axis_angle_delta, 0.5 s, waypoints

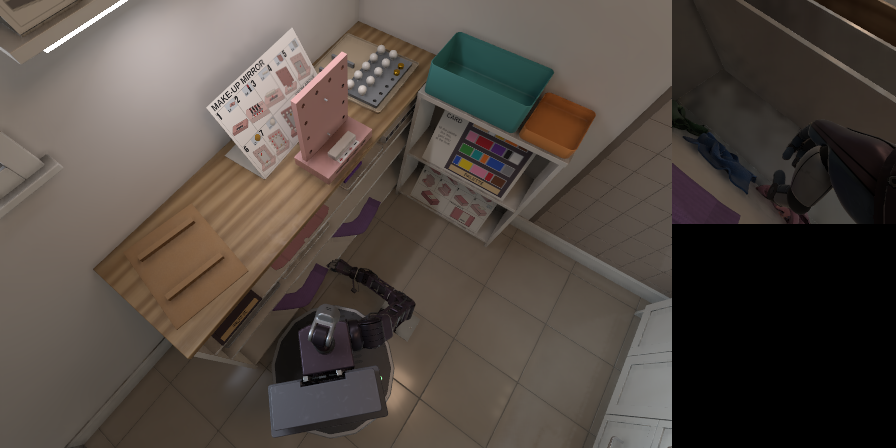R 463 -55 163, 44 72 -53, 27 45 85, 7, tips 15 25 91, 15 54 92, 5 36 63, -8 34 55, -18 33 50. Base. Camera -95 -58 1817, 43 -4 -90, -17 -99 -4

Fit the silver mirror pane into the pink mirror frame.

position: -11.0 -12.0 -6.0; rotation: -0.77 0.61 -0.18 32.7; gripper: 1.0; thumb: 0.0 -0.2 0.0; index: 0.0 0.2 0.0; middle: 0.0 0.0 0.0; ring: 0.0 0.0 -0.1; little: 0.0 0.0 0.0
base: 0.0 0.0 0.0
